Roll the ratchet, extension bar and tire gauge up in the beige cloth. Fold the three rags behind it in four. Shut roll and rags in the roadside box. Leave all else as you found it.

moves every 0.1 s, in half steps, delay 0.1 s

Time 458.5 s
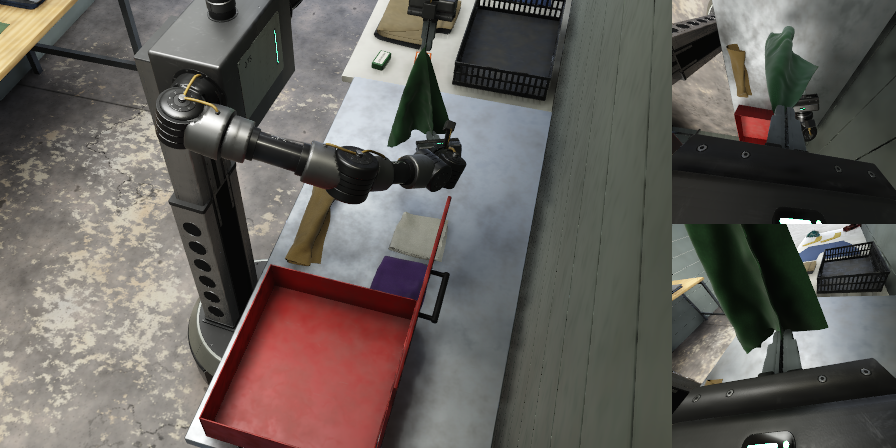C550 R557826600492534594600500508002e503772511 L551768615490595471594499467002e533702693

R496492480490502499500 L509504515502498500500
R496494480488504499500 L509508517
R494496477486506499500 L511514517504500498500
R492498477484508499500 L512518519
R492500475484510499500 L512522521504500498500
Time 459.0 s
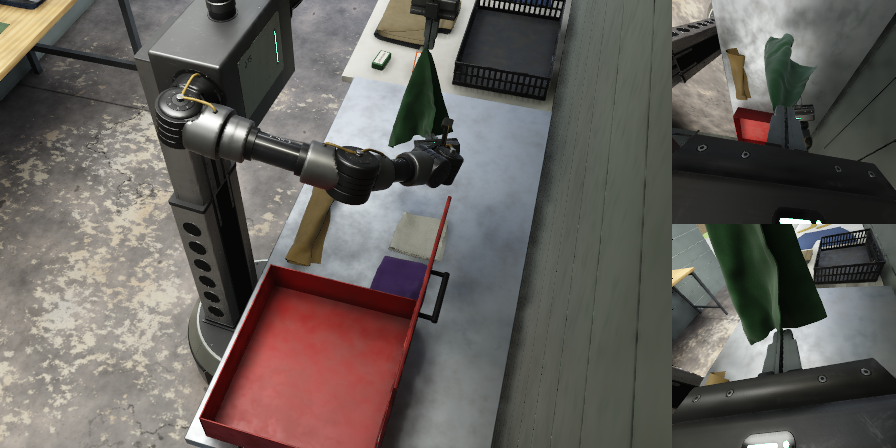C550 R556825595495543590600500505002e503765504 L553770618491596472595500467002e533703694

R492502475484512501500 L512526523
R492502477482514500500 L514532525504500498500
R494502477482516500500 L516538525504500498500e501512508
R492504479482516500500 L516544525504500498500
R492504479480518502500 L514546525504500498500
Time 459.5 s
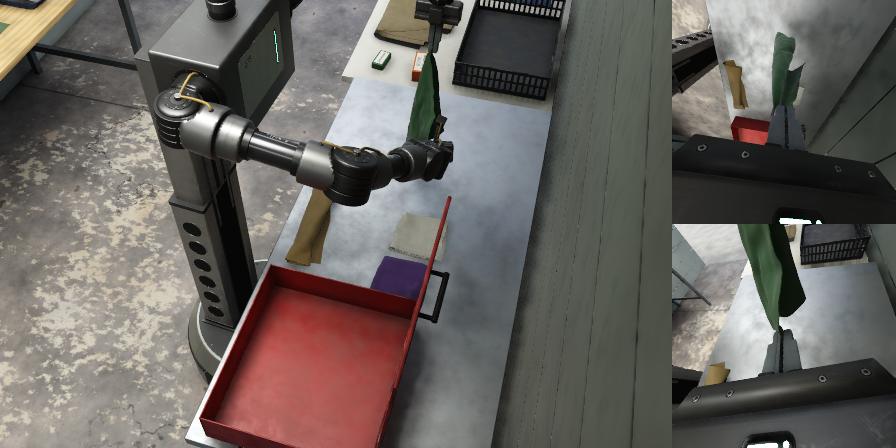C550 R554825589506556582600500493002e502757496 L557778625492597475594500467002e534707696

R491504483480520502500 L516550527504500498500
R493504485480520502500e500464496 L516552527504500498500
R495502490480518504500e503464506 L516552527504500498500
R495498492481516506500e507464513 L516552527504498498500
R494496495481514506500 L516550527504498498500
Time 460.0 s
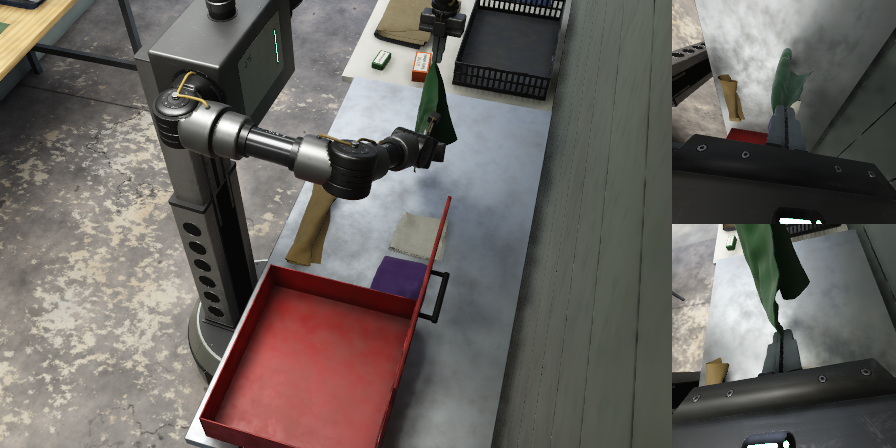C550 R552826585517570569597500476002e502749494 L561791632492597479594500467002e535713698

R494492497482512504500 L516548527504500498500
R496486502482508504500 L516544525
R498484502481506506500 L514540525504500498500
R497480506481502506500 L514534523504500496500e502510504
R499476508484500505500 L514530523e502508500
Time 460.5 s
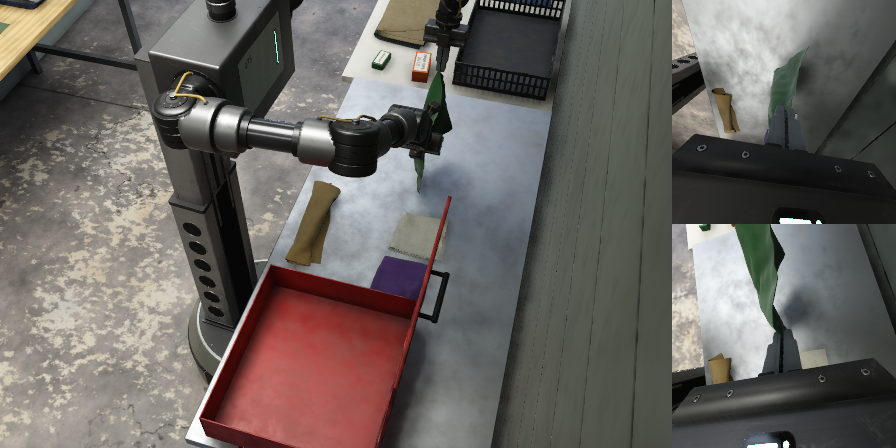C550 R551824584519582555595500467002e504739500 L566804639493598482594501467002e537720700

R499472510486500505500 L512524523502500498500
R497470512486500505500 L510520521504500498500
R499466512486500505500 L510514519
R501466512488500505500 L511510517
R501466514490500505500 L509504515502500498500
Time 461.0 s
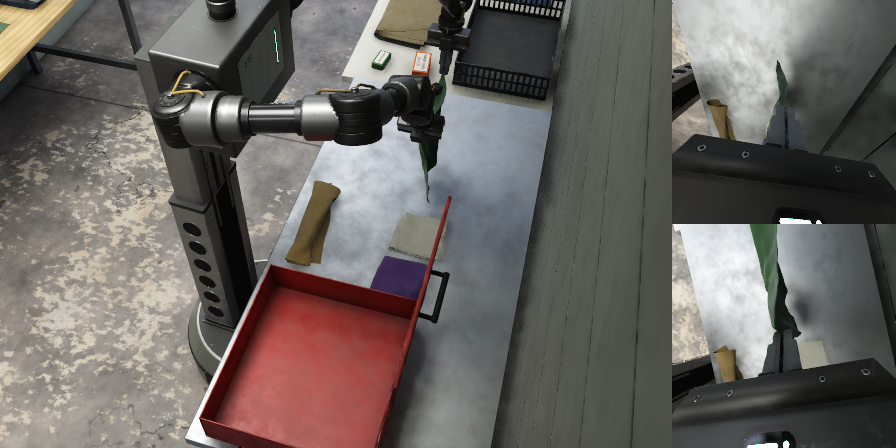C550 R551817587515589543594500467002e506729511 L569810644495599485594500467002e537722701

R501470512490502503500 L507502513
R501480506
R498494502
hold
R500500498
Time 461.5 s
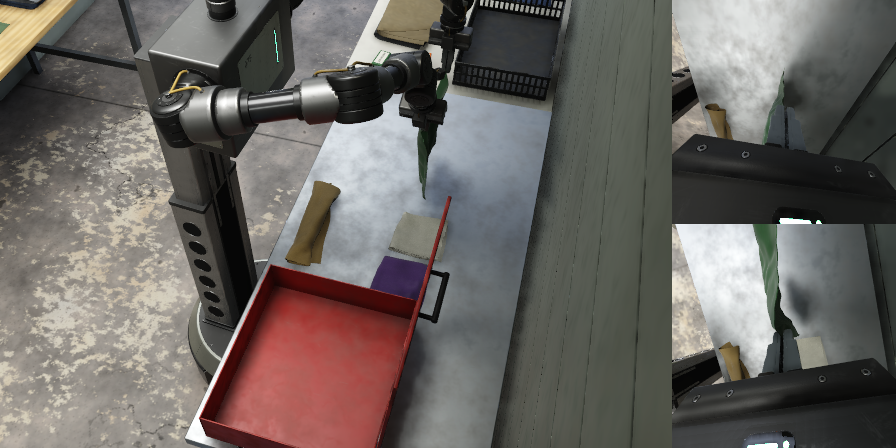C550 R551811590513592536594500467002e505723518 L571811647496599486594499467002e537722701

hold
hold
hold
hold
hold
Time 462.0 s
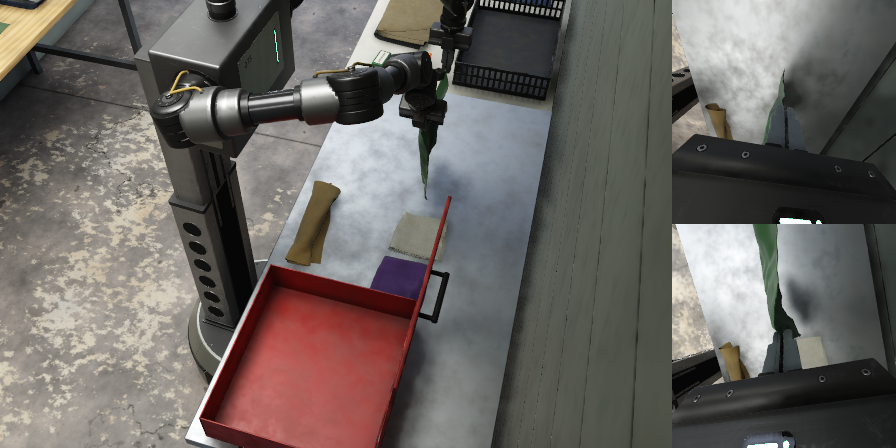C550 R551811589513592537594500467002e505723518 L571811647496599486594500467002e537722701

hold
hold
hold
hold
hold
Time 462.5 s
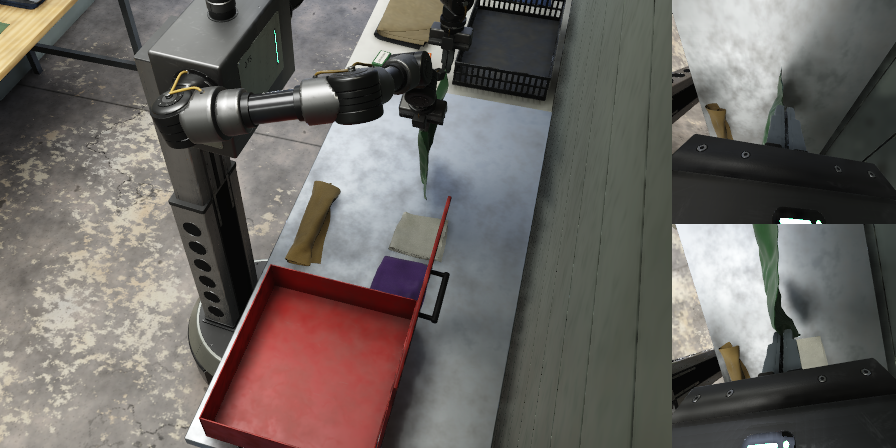C550 R551811589513592537594500467002e505723518 L571811647496599486594500467002e537722701

hold
hold
hold
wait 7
R500500500502504502500 L500500500
R500500498501508506500
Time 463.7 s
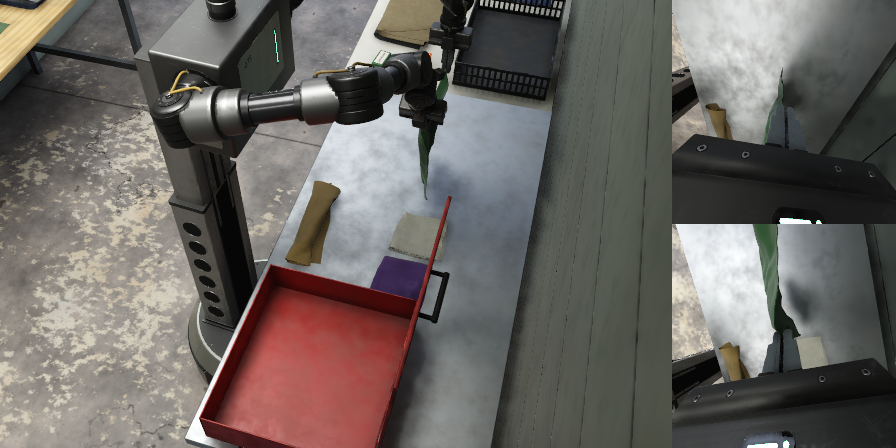C550 R551811589513592537594500467002e505723518 L571811647496599486594500467002e537722701

R500500498501512508500
R498500500501514510500
R498500500501516510500 L500500502
R498500500503516510500
R498500498503516510500
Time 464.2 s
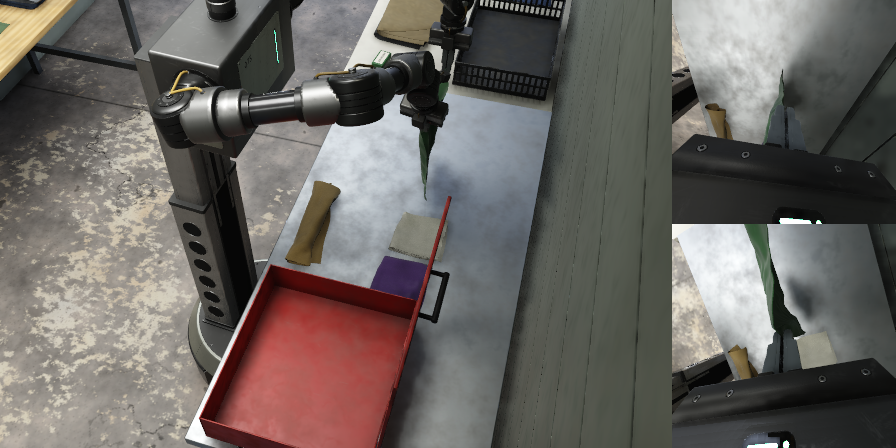C550 R551811589510592537590507457002e506724518 L571811647496599486594500467002e537722701

R500500498501516510500 L500498500
R500498498501516510500
R498498500501514510500
R500500498501512506500
R500500500502508504500
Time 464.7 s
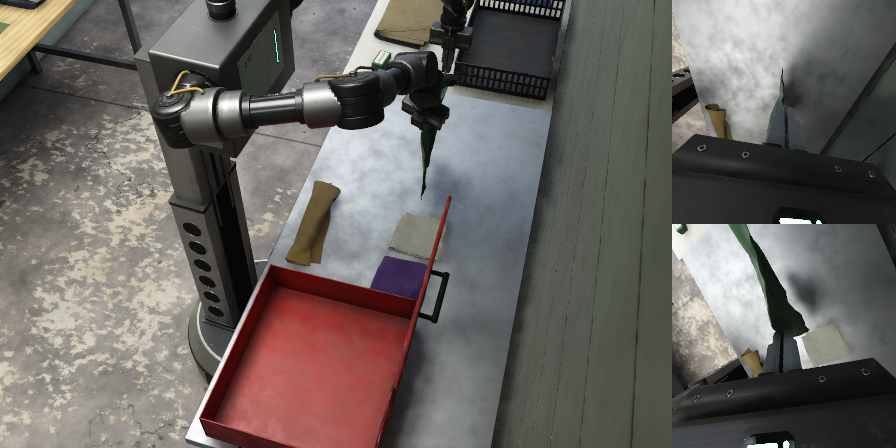C550 R551811589507593537582516445002e506726518 L571811647496599486594500467002e537722702

hold
hold
hold
hold
hold
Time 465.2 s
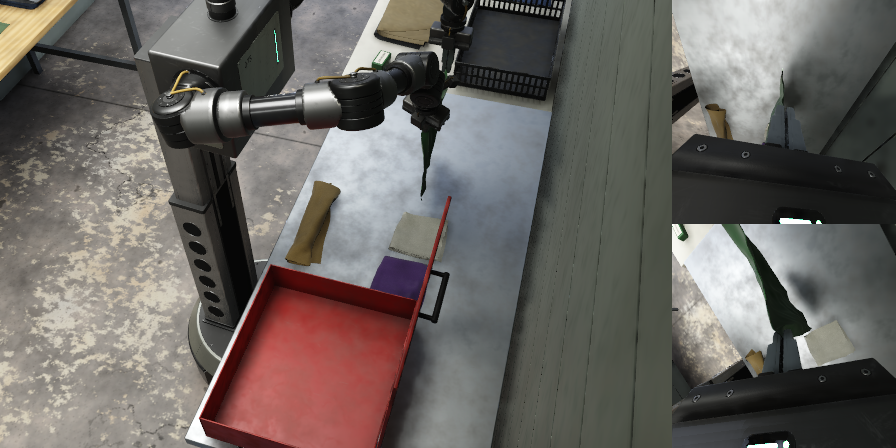C550 R551811589507592538579518442002e506727518 L571811647496599486594500467002e537722702

hold
L500500500
hold
R498500500
R455500514500500502500 L455500514502500502500
R386500538501500506500 L386500538503498506500
R339498554503500510500 L339496554503498510500e428520592
R324496561505500512500e500500498 L324496561503500512500e422524584
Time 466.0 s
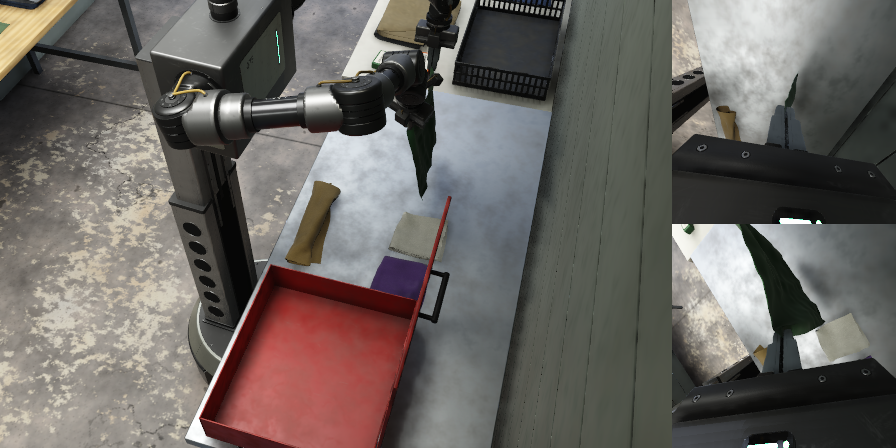C550 R537811594504592538579521442002e506726515 L557811652493599488595502468002e532724708

R415518529e503516506 L415520529
R562554479498500498500e507538507 L562556479500500500500
R653614447499500494500e511574509 L651612447499500494500
R658672442499500494500 L658670444499500492500
R629696453499500492500 L628694455497500490500
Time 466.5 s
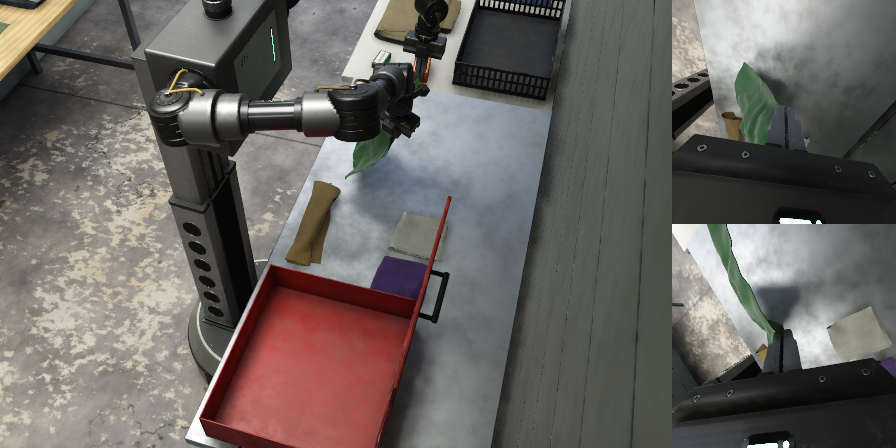C550 R538827594503592539579522442002e507734516 L558827652491599488594504467002e533728709

R593654470495500486500 L593654472495500488500e555598427
R566596480494500481500e492588541 L566598484495500486500e528588456
R550550484495502484500e491558529 L549552486495498488500e514560473
R546532480497502488500e494538526 L546530484497498492500
R548522480497500490500e494528526 L550520478499500494500
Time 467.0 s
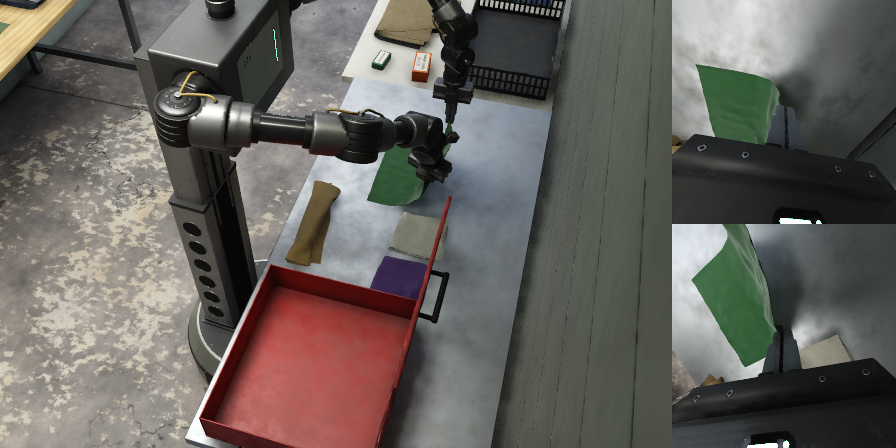C550 R559857587512593536580512442002e507761527 L579857645499599485595496468002e546751691

R548520482497500490500e494528524 L548518480501500494500
R541514488497500490500 L539514487499500494500
R531506491497500492500 L531506493
R523502494497500494500 L523502494498500496500
R516502495 L517502493
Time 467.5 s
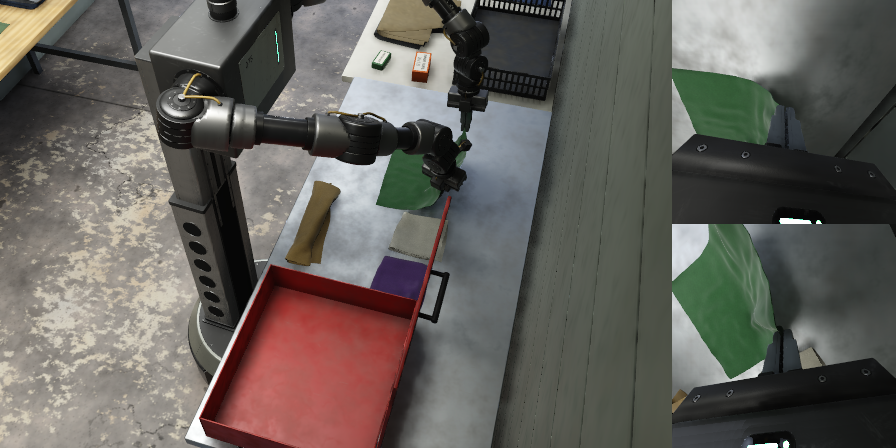C550 R570861582519592533581504442002e506767534 L590861641503599484594492467002e549754683

R511504493 L511504493
R506502497
L502500500
hold
hold
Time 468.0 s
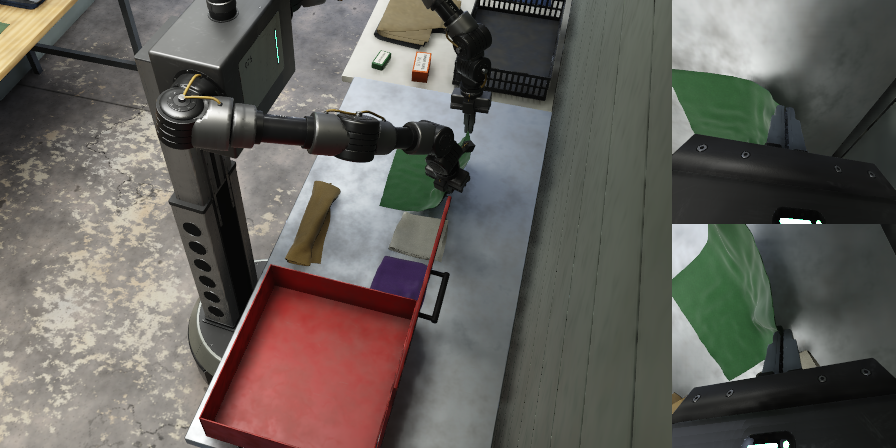C550 R572862581520592533581504442002e505769537 L592862640504599484594491467002e549755681

hold
hold
R500498498
hold
hold
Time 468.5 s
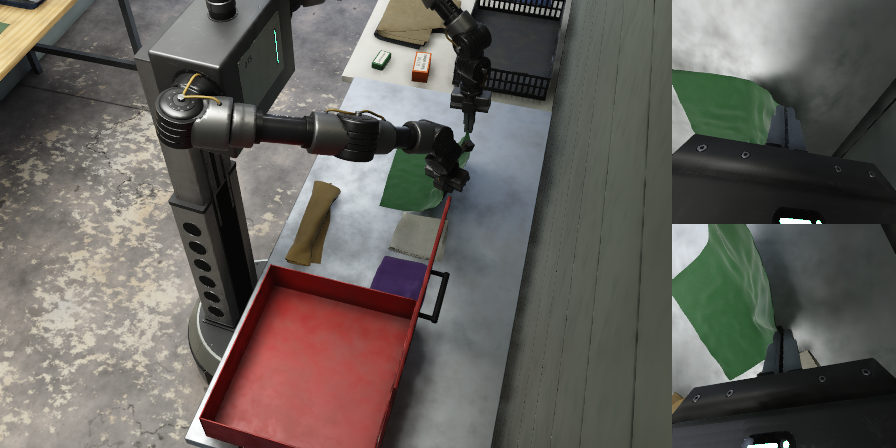C550 R572861581520592533581504442002e505769537 L592861640504599484594491467002e549755681

hold
R492500499498498496500 L488500501498498498500
R484502499497494492500 L476500500499498494500
R474500498495490488500 L464500501497496490500
R468500497493488485500 L456500500495496488500
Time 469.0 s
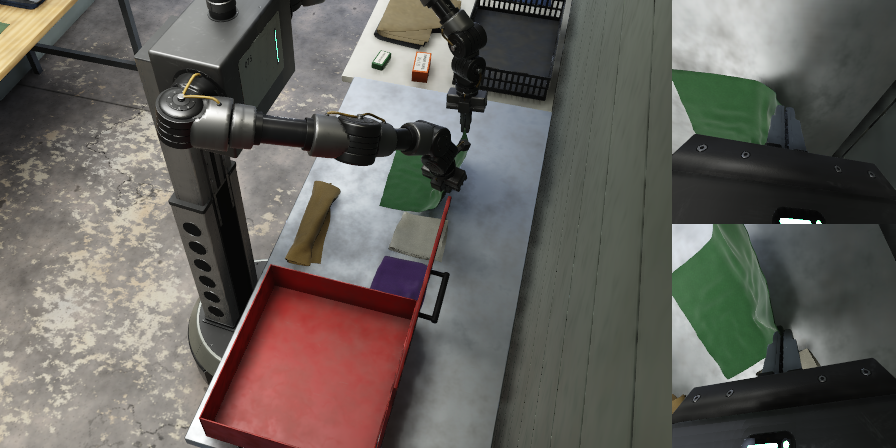C550 R570862581522592532583499444002e506767533 L589862640507598483594488468002e548755684

R464500499491486483500 L451502504493496487500
R464502503491486485500e498498460 L453502504493496487500
R464504503493486485500e497508462 L455502506495494488500
R463504505493486485500e498504472 L455504508495494488500
R463506505491488485500e499500484 L457506508493498487500
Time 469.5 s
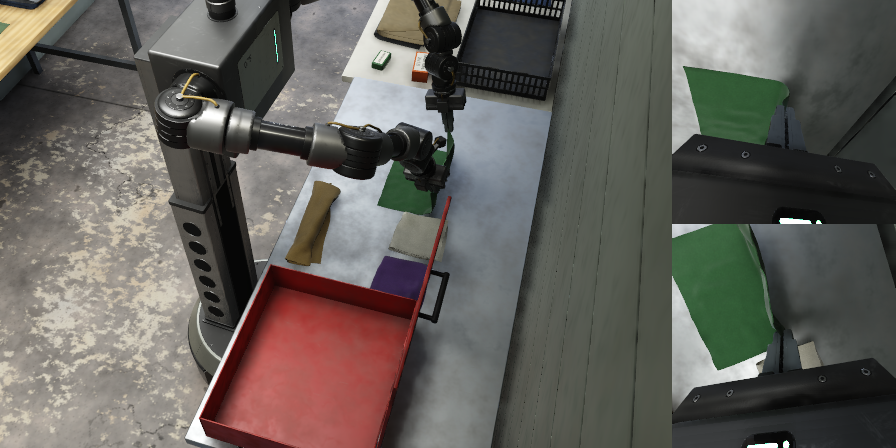C550 R561862582532590529588483455002e506765521 L577862642519596479593476473002e541756697

R461508507489492483500e497510488 L455508508493500485500
R459514510487494483500e493524491 L455514510493500483500
R457518512487494485500e492526497 L457516510493500483500
R457522510489496485500e492532503 L459520510495500486500
R459522510489496483500e490538503 L461522511495500486500
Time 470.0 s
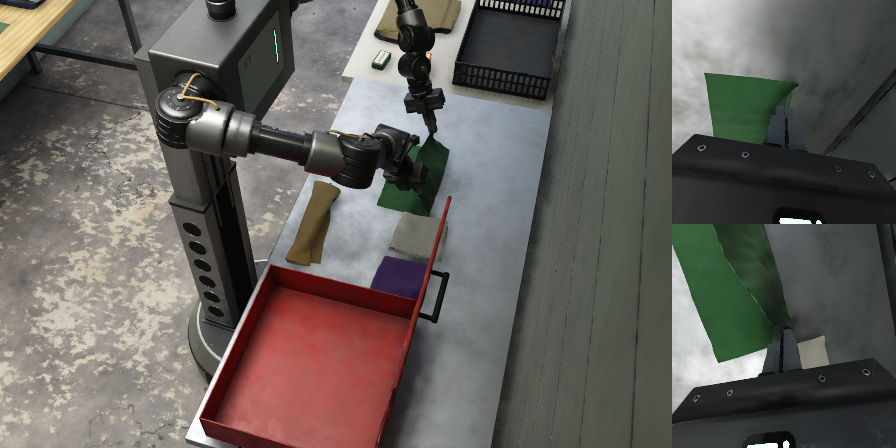C550 R550865584543588522587466464002e505769518 L565865644532591474589462476002e533760708

R461522511487496483500e486546505 L463524509493500483500
R465522509487496483500e483550509 L463524509493500483500
R463526511487496485500e485542515 L461524511495500486500
R461528511487496487500e484542517 L461526511495500486500e466538521
R465526511487496487500e481548514 L465526509495500486500e466540517
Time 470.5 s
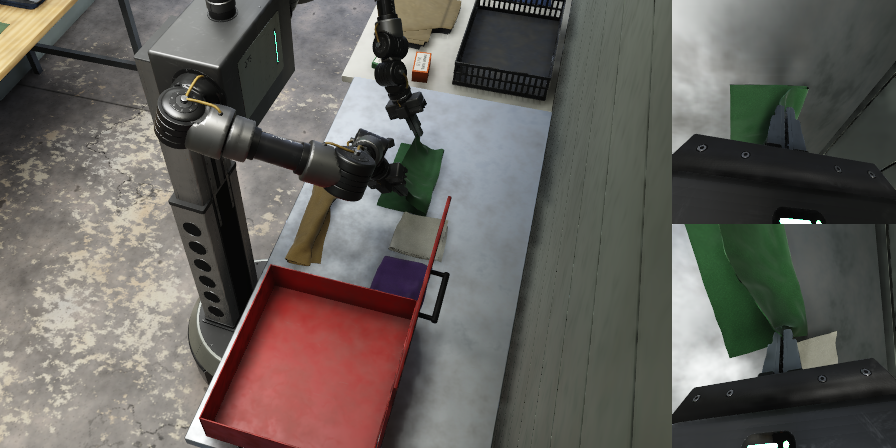C550 R540872587554583514582451472002e501780520 L556872647543585470583450478002e526766714

R469524509487496487500e479548512 L469524507497500486500
R477520506491498489500e481538510 L479520506497500490500
R486516503493500493500e485528507 L486514503497500492500
R494508499 L494508499
hold
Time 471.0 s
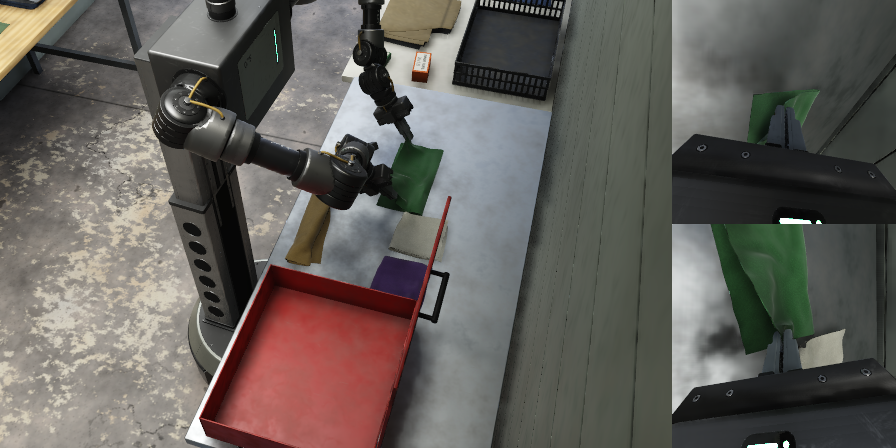C550 R534877589561579508578442478002e496790523 L549877649551580468578441479002e520775716

L500500500
hold
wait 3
R500502498
hold
hold
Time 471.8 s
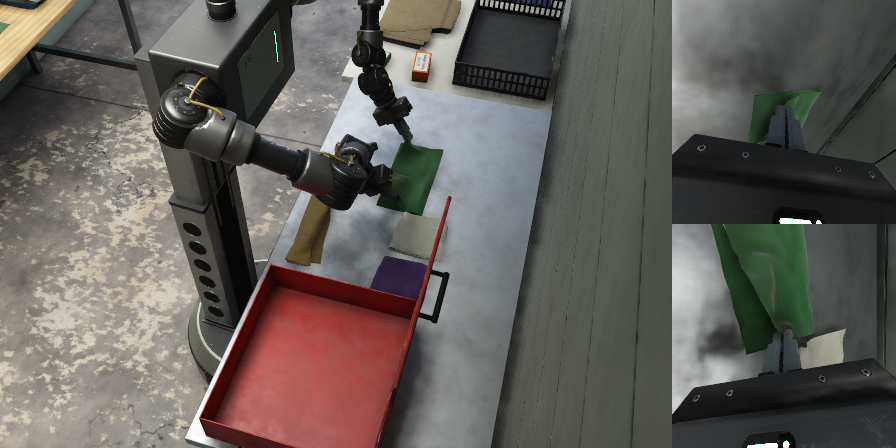C550 R534877589561579508578441478002e496791523 L549877649551580468578441479002e520775716

hold
R496502502500500498500 L498502500500502500500
R490504503500502498500 L498504500500504498500
R484506503498504498500 L496506500500504498500
R482508504496506498500 L494508499498506496500
R482508504496508496500 L492510499498508496500
